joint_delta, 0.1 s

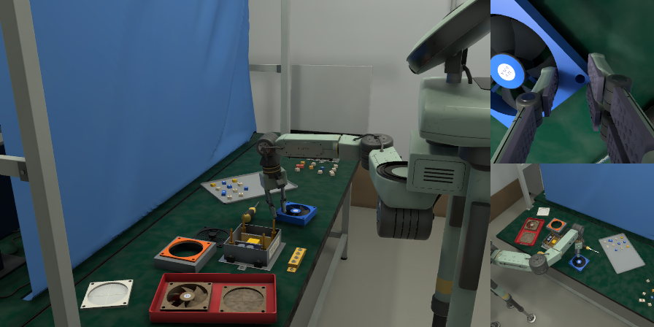R joints 82 97 -95 79 -88 93 -129, 640 -429 49, -12 -9 -99, 80 57 -15, 27. Torso joints 605. Base. Camera 240 1002 712, 32 -89 -31, -94 -34 -2

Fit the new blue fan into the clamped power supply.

R490535530502543540601495 B500500500
